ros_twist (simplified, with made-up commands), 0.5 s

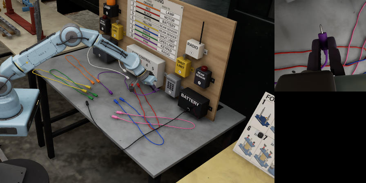R 813 90 91, 63 -11 -77, 37 -83 42, 12. Base. Camera 623 -1336 1004, 6 84 -55, 100 -4 5

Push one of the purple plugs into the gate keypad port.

twist: {linear: {x: 0.105, y: 0.009, z: -0.011}, angular: {x: -0.10, y: -0.05, z: 0.44}}
gripper: {position: 0.000}
cmd_vel: {linear: {x: 0.000, y: 0.000}, angular: {z: 0.000}}
